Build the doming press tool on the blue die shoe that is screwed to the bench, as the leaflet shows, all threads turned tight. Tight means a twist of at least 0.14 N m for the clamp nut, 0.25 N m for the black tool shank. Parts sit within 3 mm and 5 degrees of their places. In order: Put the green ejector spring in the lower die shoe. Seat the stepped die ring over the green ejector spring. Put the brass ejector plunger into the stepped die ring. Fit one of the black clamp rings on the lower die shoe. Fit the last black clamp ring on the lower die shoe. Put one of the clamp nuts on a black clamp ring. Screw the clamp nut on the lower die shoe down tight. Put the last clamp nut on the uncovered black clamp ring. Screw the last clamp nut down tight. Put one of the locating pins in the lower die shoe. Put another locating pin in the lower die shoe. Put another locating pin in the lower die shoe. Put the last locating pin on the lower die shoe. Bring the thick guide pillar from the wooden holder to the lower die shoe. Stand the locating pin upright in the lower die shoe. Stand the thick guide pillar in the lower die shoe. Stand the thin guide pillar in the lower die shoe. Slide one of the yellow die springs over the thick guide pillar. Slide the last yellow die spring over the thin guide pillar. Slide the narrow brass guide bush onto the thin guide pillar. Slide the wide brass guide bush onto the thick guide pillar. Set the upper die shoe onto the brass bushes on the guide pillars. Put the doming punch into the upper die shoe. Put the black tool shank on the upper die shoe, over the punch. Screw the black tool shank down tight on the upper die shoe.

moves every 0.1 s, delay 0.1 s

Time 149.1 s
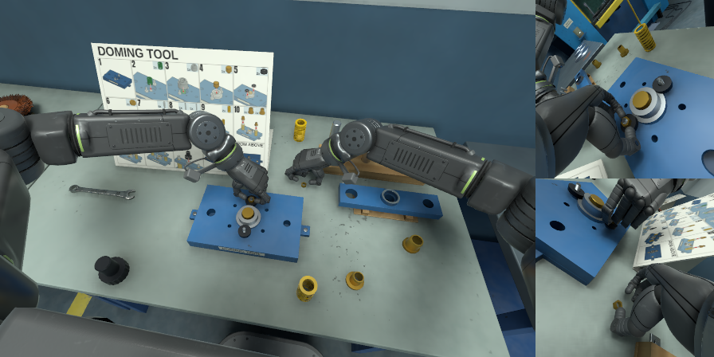C554 R527636342500600500404500527014t514520590i514558591m505537562r492534555l482533550e597577282 L494629325498600500405499530010t516479590i515448591m505463554r492465548l482465543e409565305 E509553

L500500498501444498500t498494498i500504499m500500508r500501507l501502506
L501500498501459497500t500489496i502509496m500500503r500500503l500501503
Lt501487495i502511495m500500497r500500498l500500498
Lt500502501i499495502m500500502r500500501l500500501
Lt500503502i498494503
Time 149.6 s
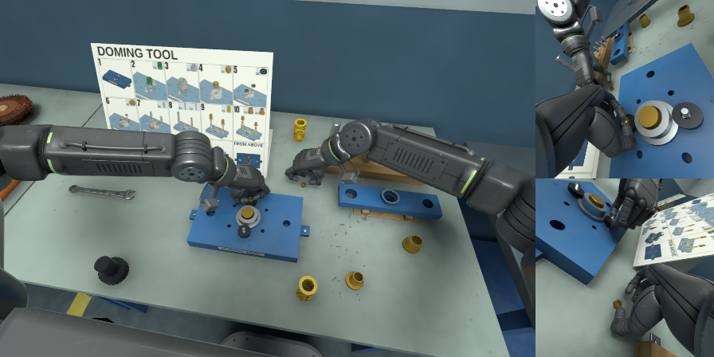C554 R527636342500600500404500527014t514520590i514558591m505537562r492534555l482533550e596577282 L494630324499600500406499465003t515473589i516451590m506463559r492466553l482467548e402564300 E509553

L501499499t500503502i498493502m500500502r500500502
Li499495502m500500501r500500501l500500501
Lt500496500i500503501
hold
Lt500496500i500504499
Lt501493497i502509495m500500499r500500499
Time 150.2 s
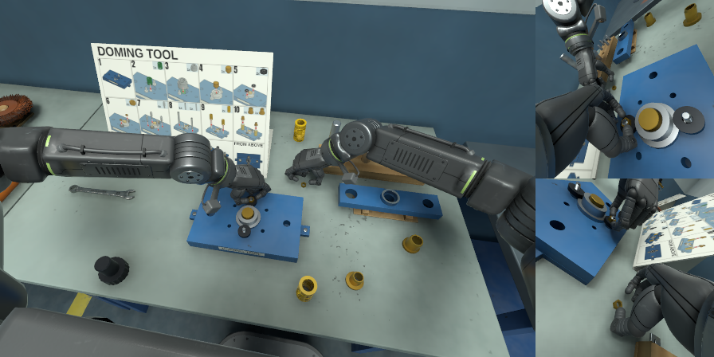C554 R527636342500600500404500527014t514520590i514558591m505537562r492534555l482533550e596577282 L494629324500600500407500463006t514474591i514446593m506464562r492466555l482467550e402564300 E509553

Lt502484491i504517489m500500497r500500497l500500498
Lt503478486i505523483l501500498
Lm500500497
L500500499500501500500m500500497r500500498l501499498
L501500498500506500500t503478486i505523483r500500498
L501500498500513500500m500500497r500500498l500500498
L501500498500520501500
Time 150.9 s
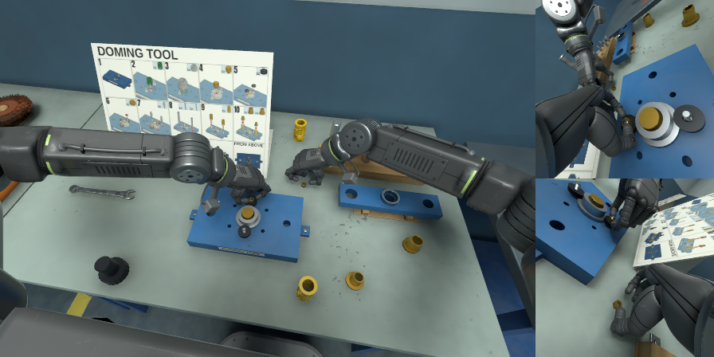C554 R527636342500600500404500527014t514520590i514558591m505537562r492534555l482533550e596577282 L494629324500600500406500466005t515473590i515446593m506464557r492466551l483466546e402564300 E509553

L501500498500523500500m500500497r500500498l500500498
L501500498500525500500
L501500498500525500500
L502500497500526500500m500499499r500499498l500499499e510499508
L502500497500526500500
